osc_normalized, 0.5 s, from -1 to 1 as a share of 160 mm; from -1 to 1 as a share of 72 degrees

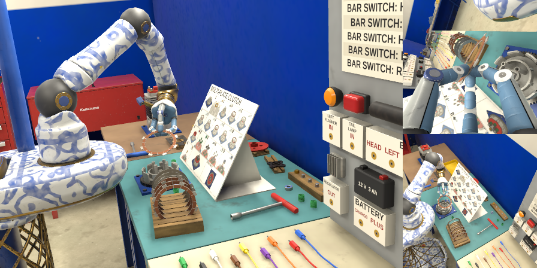R 355 89 970, -33 -87 -37, 11 36 -93, 0, tips 0 -9 145, 5 4 143, -5 4 143. Base. Camera 115 -1289 1355, 25 93 -28, 95 -28 -9

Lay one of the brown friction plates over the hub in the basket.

[0.021, 0.238, -0.355, -0.116, 0.031, -0.016, 0.65, 0.000, 0.000, 0.000, 0.000, 0.000, 0.000, 0.000, 0.000, 0.000, 0.000, 0.000, 0.000]
